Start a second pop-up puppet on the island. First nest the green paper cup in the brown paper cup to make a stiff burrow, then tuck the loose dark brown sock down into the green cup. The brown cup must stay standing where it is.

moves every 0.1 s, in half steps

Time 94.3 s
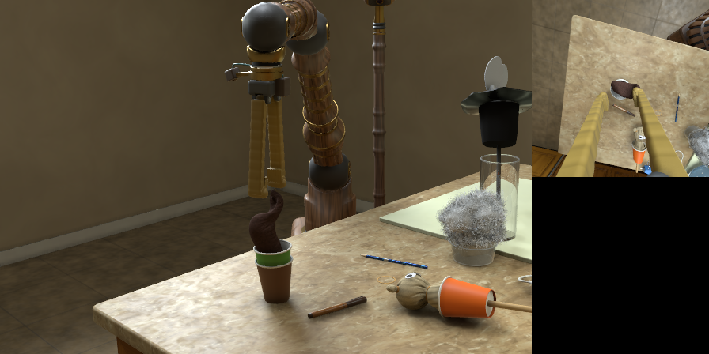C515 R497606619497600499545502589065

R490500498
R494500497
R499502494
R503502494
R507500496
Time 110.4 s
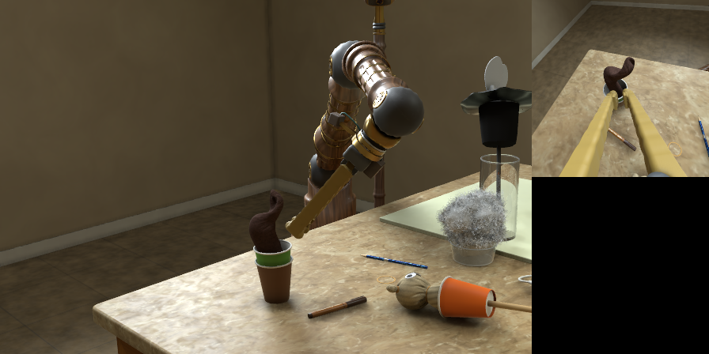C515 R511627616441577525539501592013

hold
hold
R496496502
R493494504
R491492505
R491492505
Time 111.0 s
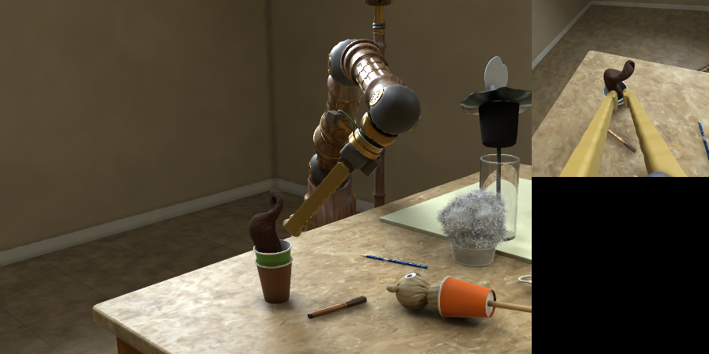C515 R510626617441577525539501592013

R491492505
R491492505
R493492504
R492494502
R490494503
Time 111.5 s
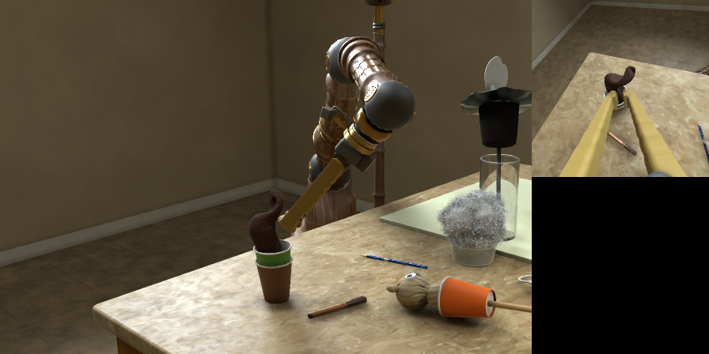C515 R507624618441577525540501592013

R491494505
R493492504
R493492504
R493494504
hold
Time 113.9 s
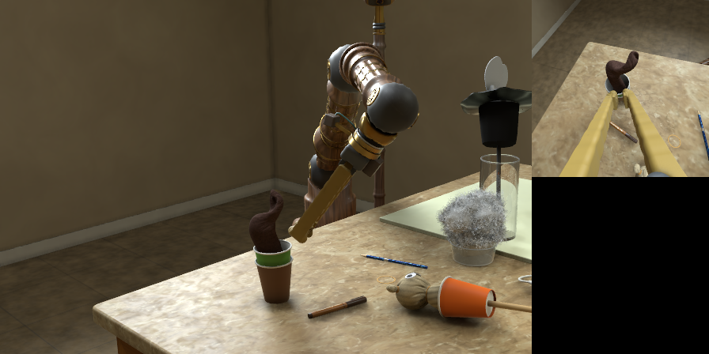C515 R514630612446581523539500592013

R512562480
R506558486
R502558490
R496552497
R492548502
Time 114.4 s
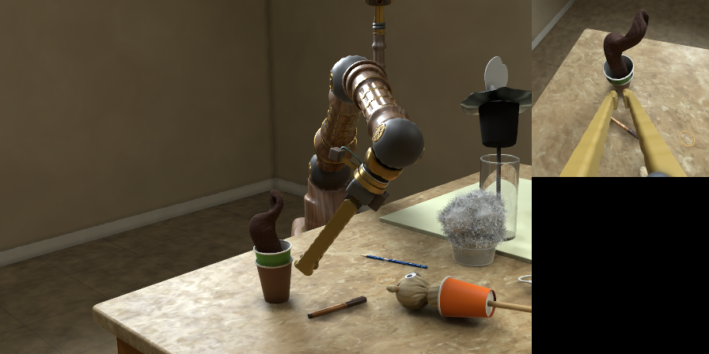C515 R515646609447581523540500592013

R491546505
R491538505
R493526504
R496514502
hold
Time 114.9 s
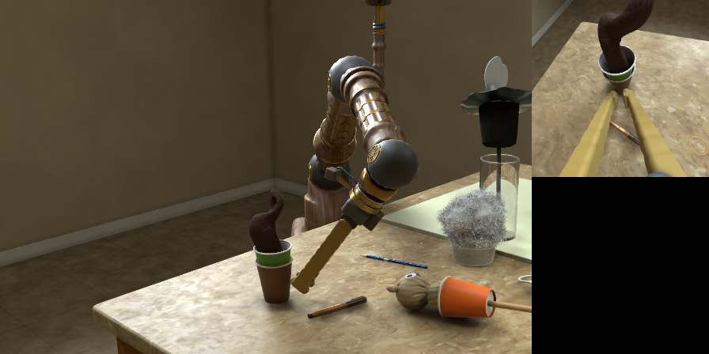C515 R513656609447581523540500592013

hold
hold
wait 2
R496500502
R493500504
R491498505
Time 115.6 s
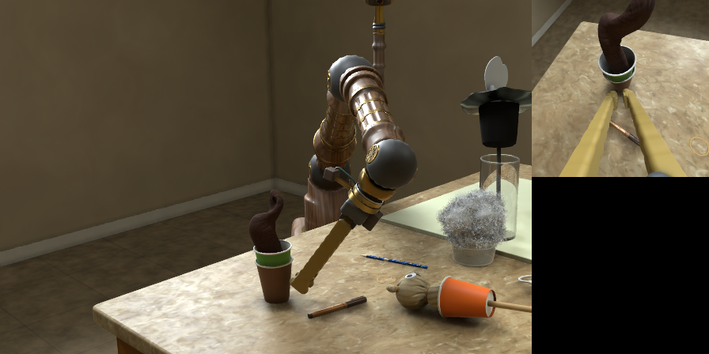C515 R512656610447582523539500592013

R493498504
R493500504
R495500503
hold
R498498501
hold
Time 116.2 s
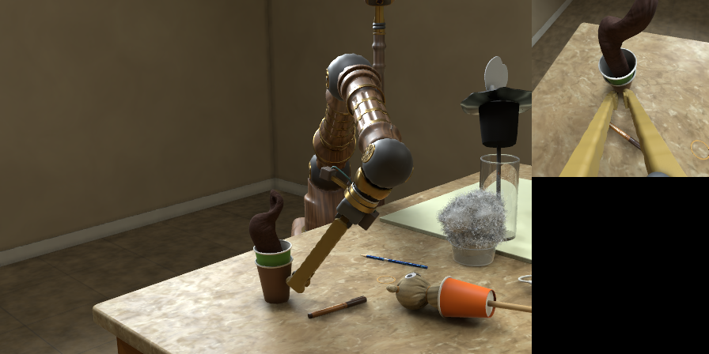C515 R511655610447582523539500592013

R496500502
hold
hold
R498498501
hold
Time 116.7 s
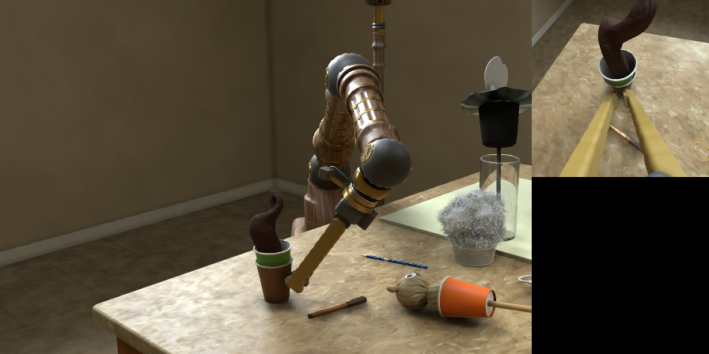C515 R510655611447582523539500592013

R498500501
R498500501
R496500502
hold
R498498501
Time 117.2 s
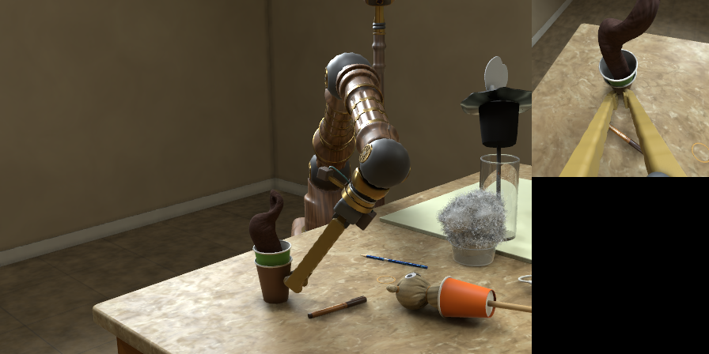C515 R510656611447582523539500592013

R498498501
hold
R498500501
R496500502
hold
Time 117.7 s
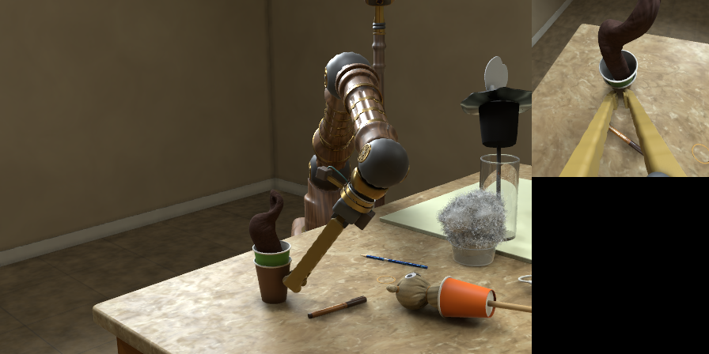C515 R509655611447582523539500592013

hold
R498498501
hold
R498500501
R498500501
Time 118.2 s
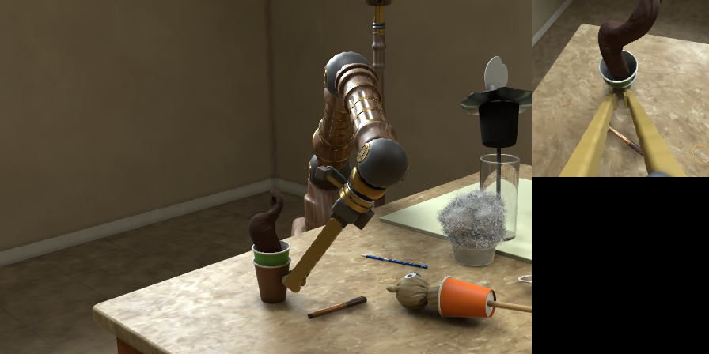C515 R509655611447582523539500592013

hold
hold
hold
R498500501
R495500503
R491500505
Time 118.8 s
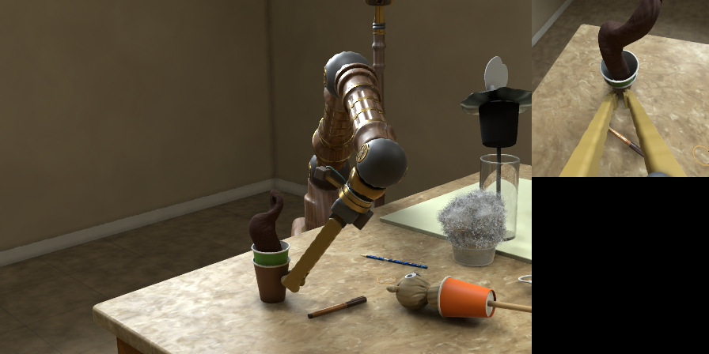C515 R508655612447582523539500592013

R491498505
R493498504
hold
hold
hold
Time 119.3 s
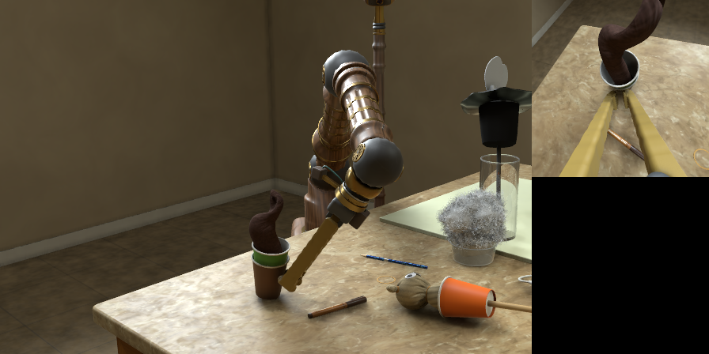C515 R507655612447582523539500592013

R506500499
R512500496
R512500494
R511498494
R512494496
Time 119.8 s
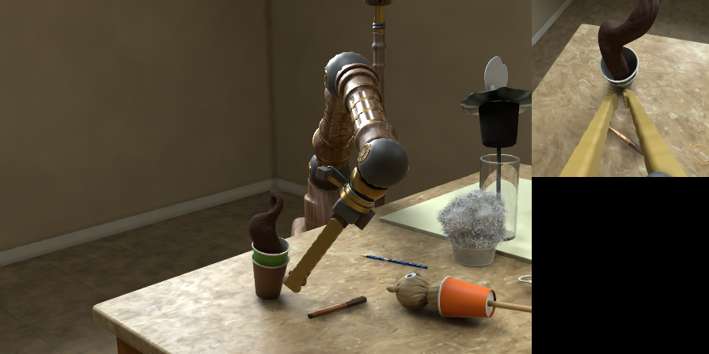C515 R509655611447582523539500592013

R513488495
R519472492
R525454491
R529440491
R531434490500500500540
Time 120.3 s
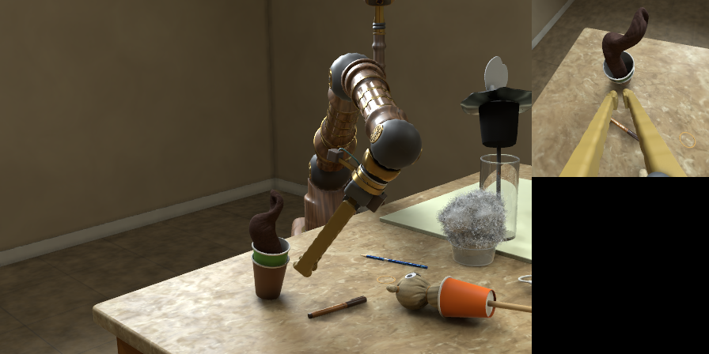C515 R516644609447582523539500592013

R530430493500496500540
R529428499501490502540
R525422509501480502540
R522422516500472500540
R518420522500470500540
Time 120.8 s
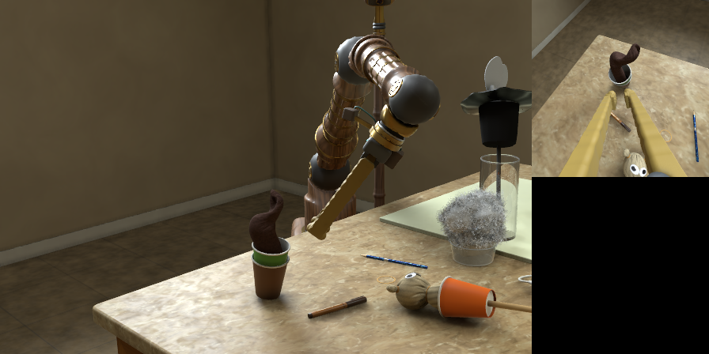C515 R523624611444581514524500597025

R517426523500468500540
R515428524500468500540
R515426524499468498540
R517426523499466498540
R517426523500466500534
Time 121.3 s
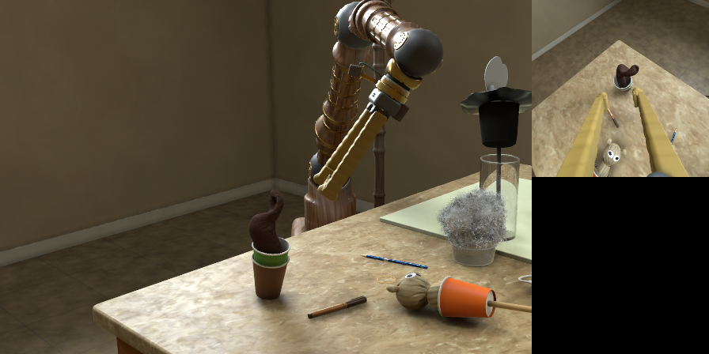C515 R527604617442581496493500600070

R515428524500468500500
R514428522499468498500
R513432520499470498500
R512444519500476500500
R509458513500482500500
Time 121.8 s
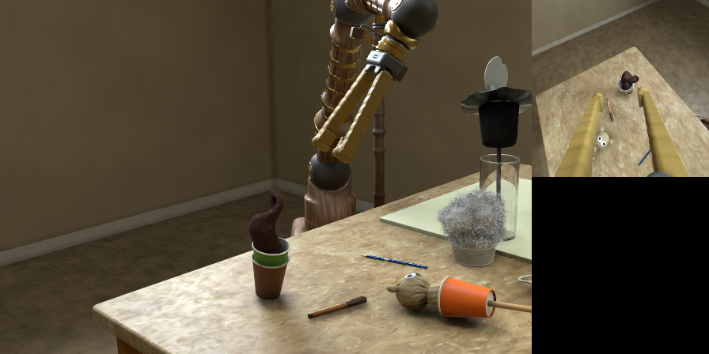C515 R530587623445581481467500594090

R506472508499488498500
R503486505
R501496502500498500500
R500500500
hold
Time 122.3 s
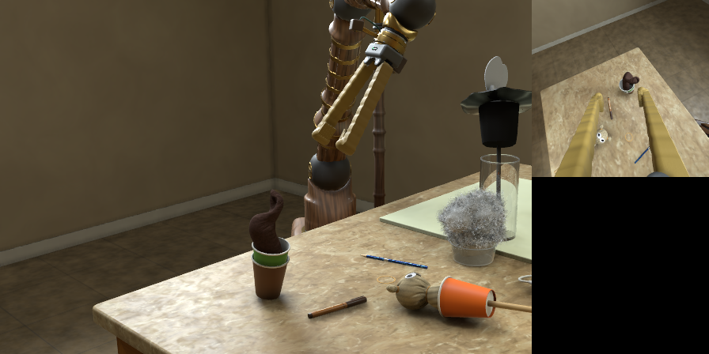C515 R531585623446581478463500593090

R499502498502500499480
R492512489503498494500
R483526475507496487500
R473542462510494481500
R468558451512492476500
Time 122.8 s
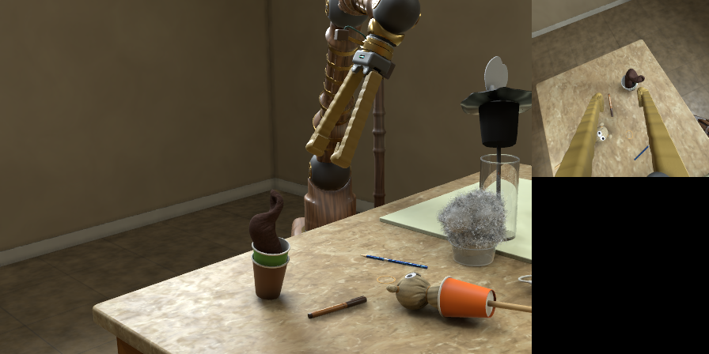C515 R527592617456588482460498592086

R462562445512492471500
R460564442512492471500
R459566443512490471500
R461566443512490471500
R463568447513492473500
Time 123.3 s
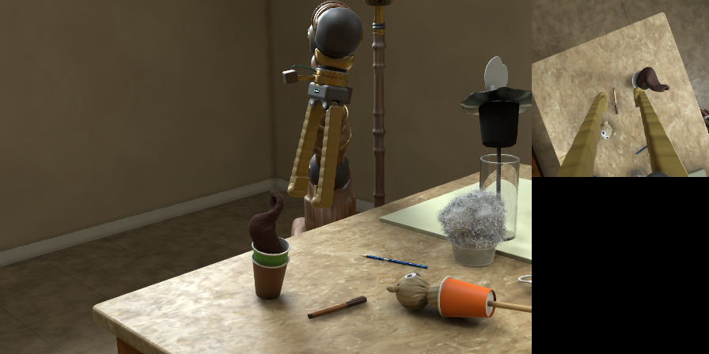C515 R517609601482598492452499588070

R467572454512492476500
R473568466509494482500
R481562481505496488500
R490560489
R494560497501498497500
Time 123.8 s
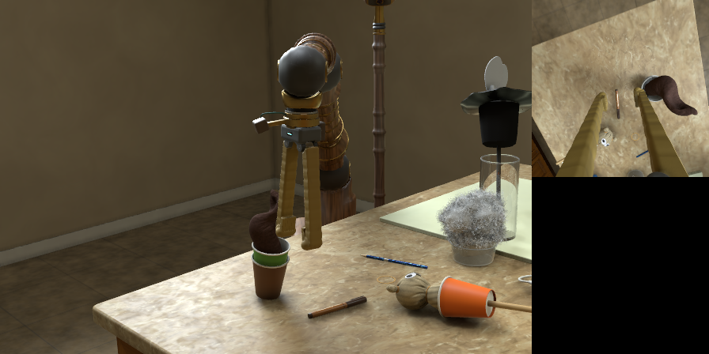C515 R511627595495600498448499585070

R496562502
R496560505
R497546504
R499532503
R499514503
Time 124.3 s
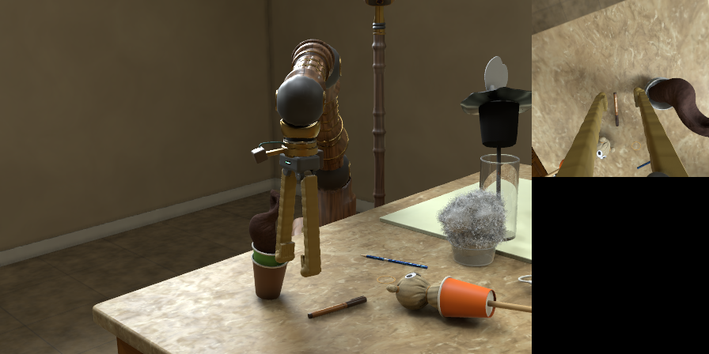C515 R510640596495600498448499585070

hold
R500498500
hold
hold
R497498504
R497498506
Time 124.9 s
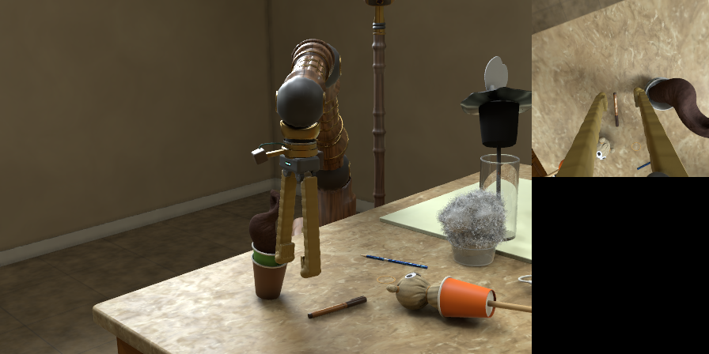C515 R510640596495600498448499585070

R495498507
R497500508
R497500506
R497498506
R497500506
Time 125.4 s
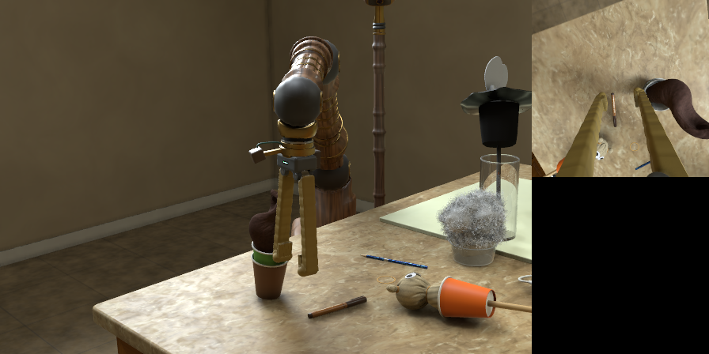C515 R509640598495600498448499585070

R498500505
R498500505
R497500506
hold
R497498504
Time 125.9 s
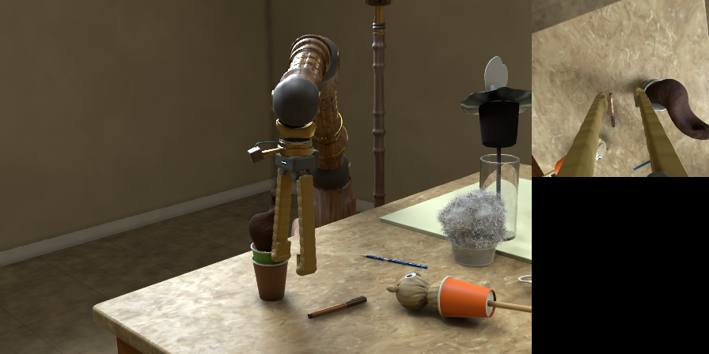C515 R508640599495600498448499585070

hold
hold
hold
R503492494
R507484487
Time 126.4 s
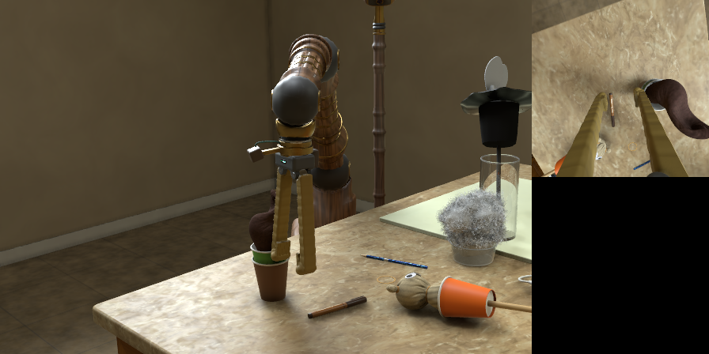C515 R509640599495600498448499585070

R508470489
R504456495
R502436499
R500422500
R498414501
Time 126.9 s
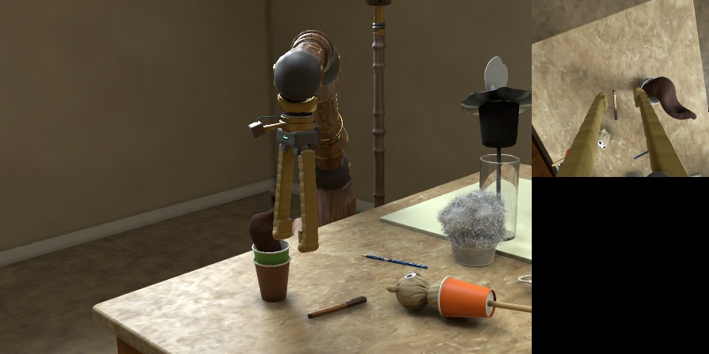C515 R510628597495600498448500585070

R494418505
R482440521
R468468537
R459488546
R459498546
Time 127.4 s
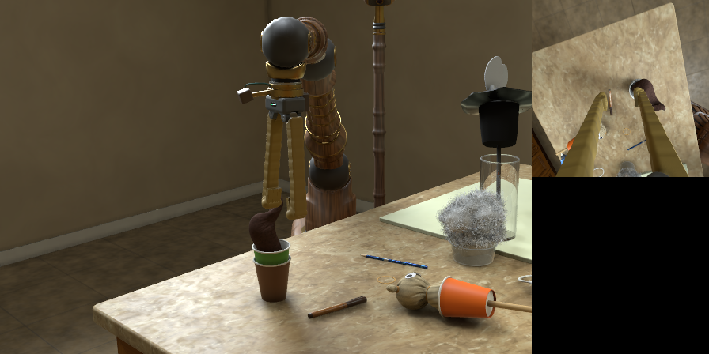C515 R503613604495600498448500585070

R468500537
R479500525
R490502512
R497498504
hold
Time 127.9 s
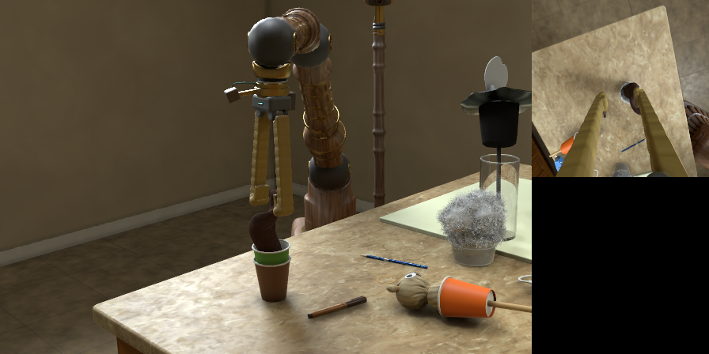C515 R498613609495600498448500585070

hold
hold
R497500499
R496502497
R496500497
R496500497
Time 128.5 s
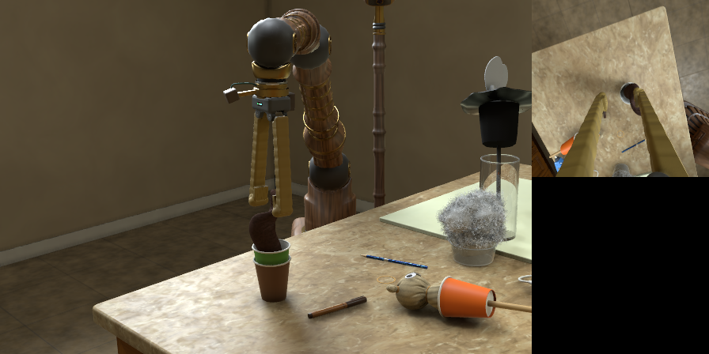C515 R498613609495600498448499585070

hold
R498502501
R496500502
R496500502
R497500504
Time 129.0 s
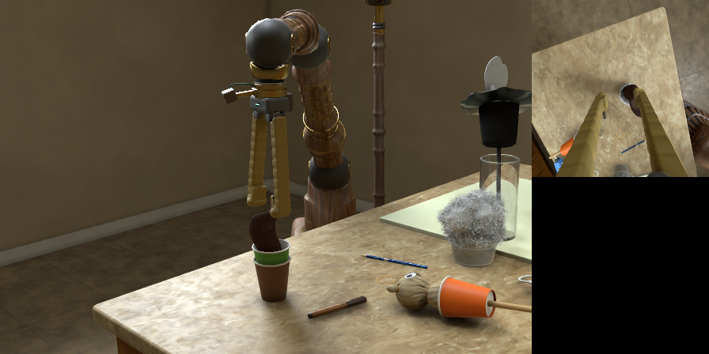C515 R497613609495600498448499585070

R500500504
R500500504
R500500504
R500500504
R503502505
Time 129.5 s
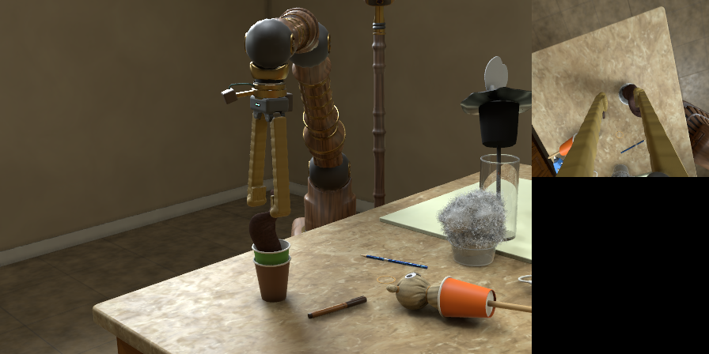C515 R497614610495600498448499585070

R505502504
R504500503
R503500501
R504502500
hold
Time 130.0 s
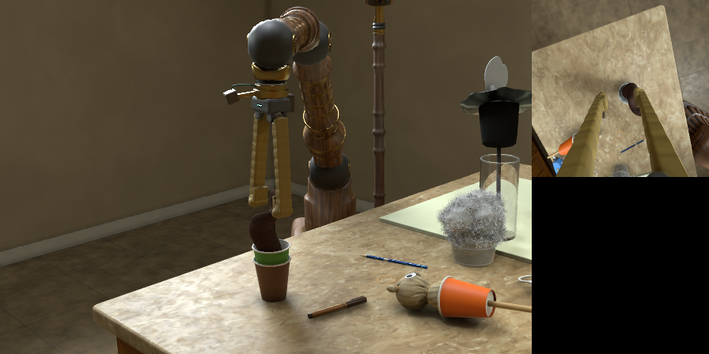C515 R498614611495600498448499585070

R502500499
R501500497
R502502495
hold
R498500496
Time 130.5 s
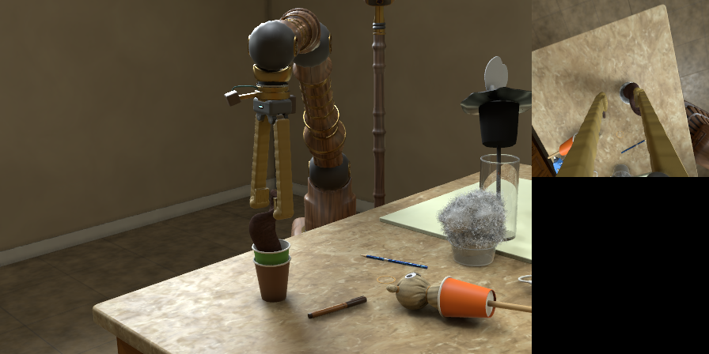C515 R498615610495600498448499585070

hold
hold
hold
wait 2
R501500497
R500502496
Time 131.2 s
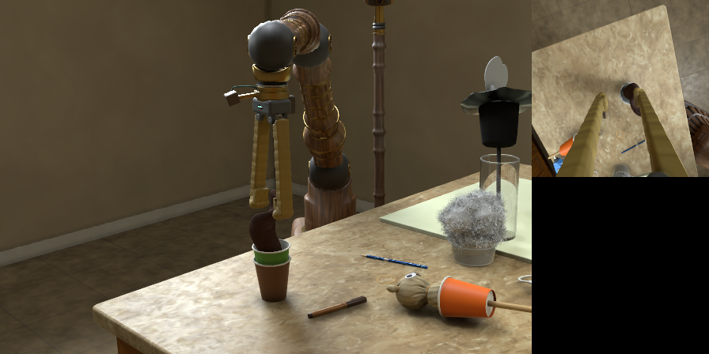C515 R498615609495600498448499585070

R500502496
R501498497
R503500496
hold
R502500499
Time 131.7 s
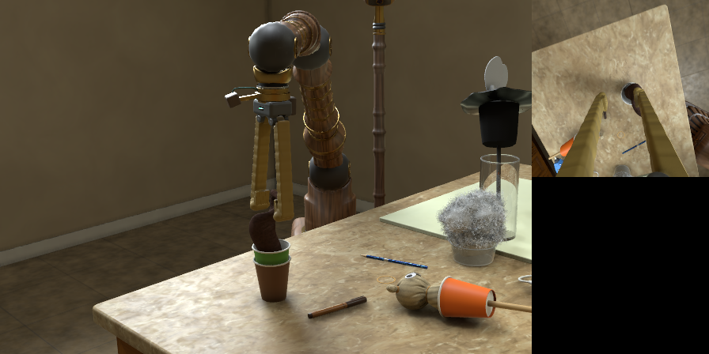C515 R498615608495600498448499585070

R503500501
R504502500
R504500503
R503500505
R503500505
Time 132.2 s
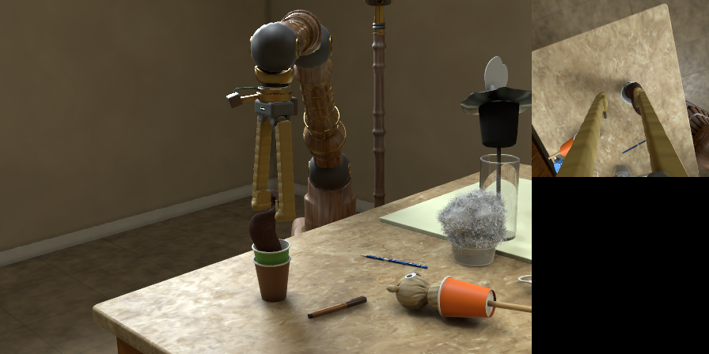C515 R499615609495600498448499585070

R502502504
R500500504
R500500504
R500500504
R499500503
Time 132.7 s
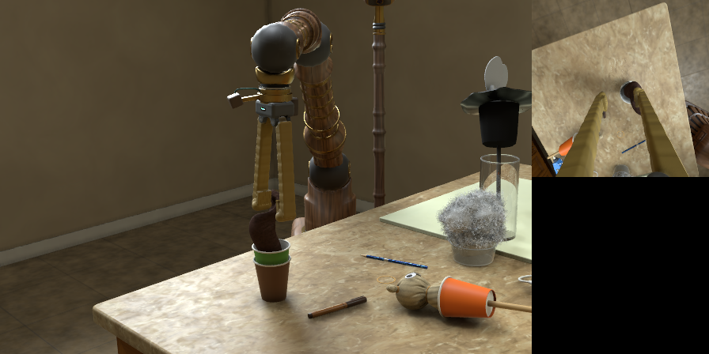C515 R499616610495600498448499585070

R496500502
R496502502
R496502500
hold
R496502497
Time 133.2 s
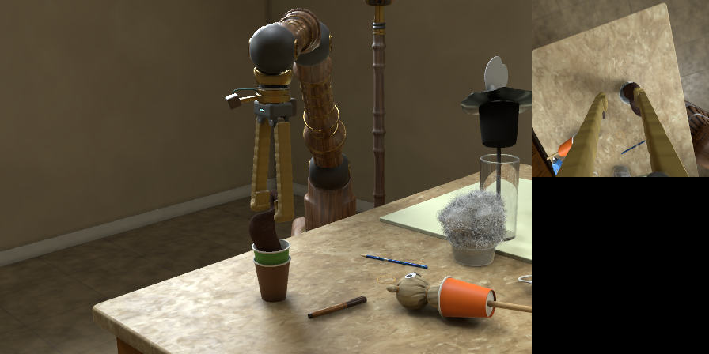C515 R499616610495600498448499585070

R496500497
R496500497
hold
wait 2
R500500500
R499500498
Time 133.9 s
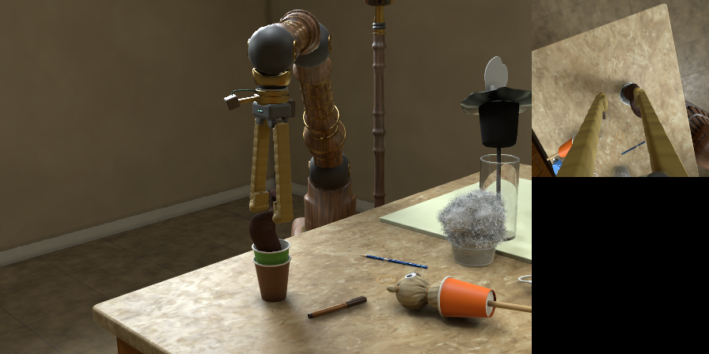C515 R498617609495600498448499585070

R498502496
R496500497
R496500497
R496500500
R496502502
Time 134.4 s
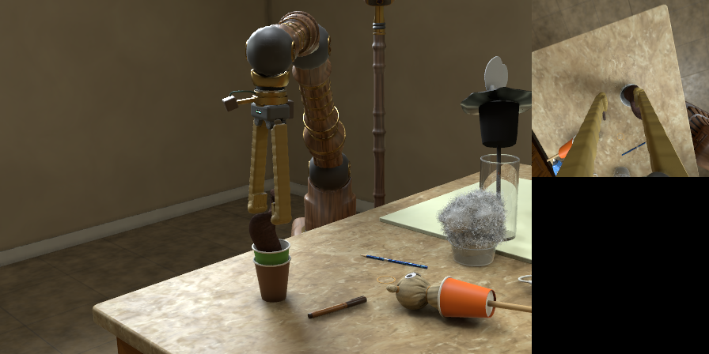C515 R497617609495600498448499585070

R497500504
R499500503
R499500503
R500500504
R500500504
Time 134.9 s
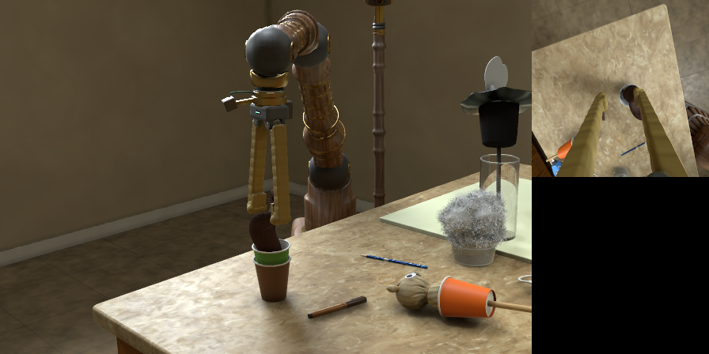C515 R497617610495600498448499585070

R500500504
R502502504
R502500504
R504500503
R504500503
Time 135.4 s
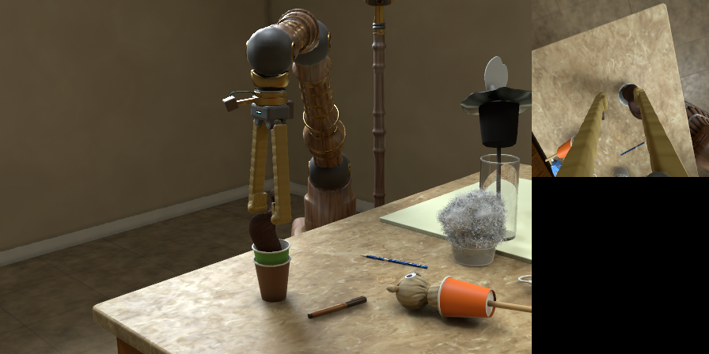C515 R497617610495600498448499585070

R504502503
R503502501
R504500498
R503500496
R501502497
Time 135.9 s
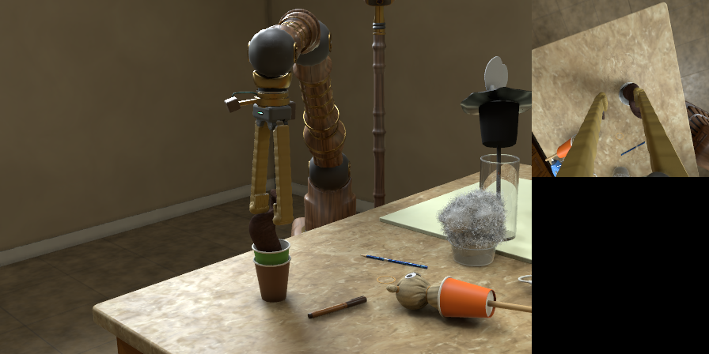C515 R498618610495600498448499585070

R500502496
R500500496
R500500496
hold
hold
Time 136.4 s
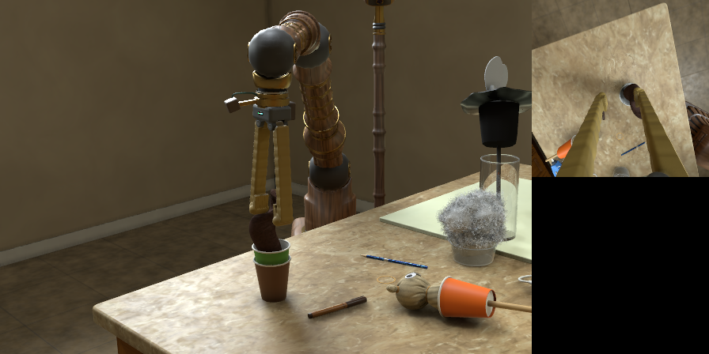C515 R498618609495600498448499585070

hold
hold
R497500499
R496500497
R496500497
R497500499
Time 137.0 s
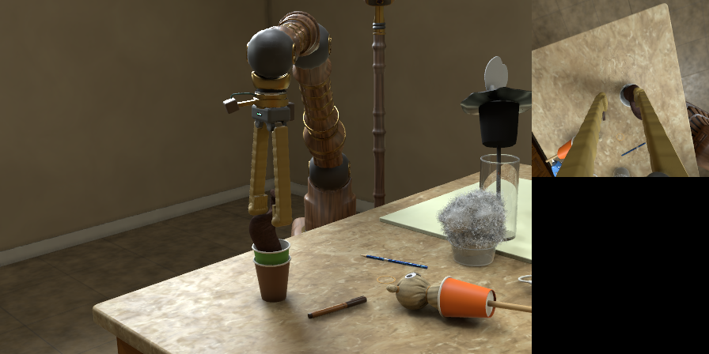C515 R497618609495600498448499585070

R498502501
R500502504
R501500506
R504500507
hold
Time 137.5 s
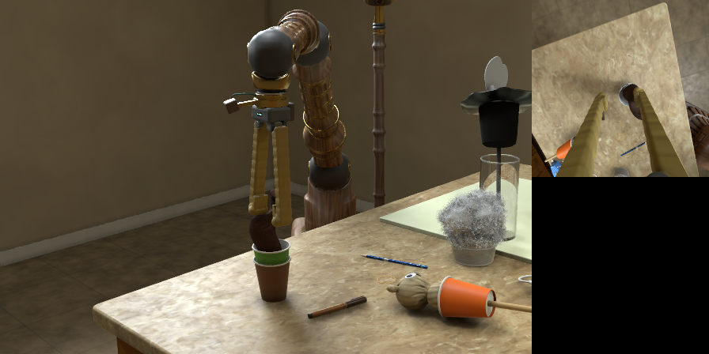C515 R498618610495600498448499585070

R503500501
R501502497
R502500495
R501500493
R501502493
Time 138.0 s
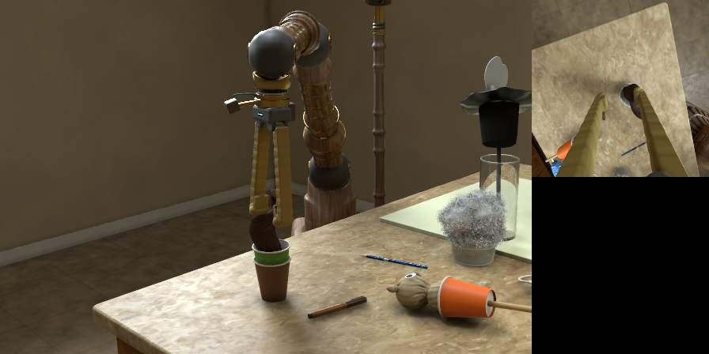C515 R498618609495600498448499585071

R501502493
R502502495
R504502498
R505502502
R505502504
